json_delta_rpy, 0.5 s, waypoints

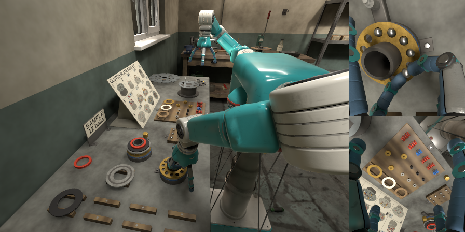R 279 -292 1152, 0 0 -100, 0 100 0, 126, tips 0 -72 123, 71 0 123, 0 71 123, -71 0 123. L 341 294 908, 12 -24 -96, -89 -46 1, 8, tips 0 11 110, 82 0 119, 0 -10 110, -82 0 119. Camera 318 713 1366, 11 -85 -51, -99 -13 1

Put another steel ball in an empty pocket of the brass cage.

{"right": {"position": {"x": 0.4, "y": -0.8, "z": -1.0}, "rotation": {"roll": 0.2, "pitch": 0.3, "yaw": 0.1}, "thumb": {"thumb_x": 0.0, "thumb_y": -0.8, "thumb_z": 0.0}, "index": {"index_x": 0.9, "index_y": 0.0, "index_z": -0.1}, "middle": {"middle_x": 0.0, "middle_y": 0.9, "middle_z": -0.1}, "ring": {"ring_x": -0.9, "ring_y": 0.0, "ring_z": -0.1}}, "left": {"position": {"x": 0.0, "y": 0.0, "z": -10.0}, "rotation": {"roll": 0.0, "pitch": -0.1, "yaw": -0.1}, "grip": 0.00, "thumb": {"thumb_x": 0.0, "thumb_y": -2.7, "thumb_z": -1.8}, "index": {"index_x": -0.3, "index_y": 0.0, "index_z": 0.2}, "middle": {"middle_x": 0.0, "middle_y": 3.9, "middle_z": -2.3}, "ring": {"ring_x": -0.7, "ring_y": 0.0, "ring_z": -0.5}}}
